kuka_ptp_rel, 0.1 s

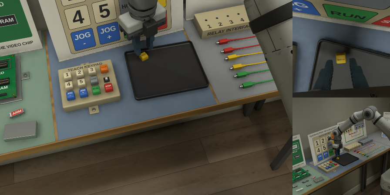R joints -9 47 84 0 49 -5, 676 97 46, 0 0 -100, 24 -97 0, 29. Torso joints 433. Camera 89 281 685, 55 -17 -82, -33 -94 -2

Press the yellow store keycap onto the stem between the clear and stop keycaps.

PTP_REL {A1 0.03, A2 0.25, A3 -0.02, A4 0.00, A5 -0.23, A6 -0.03}
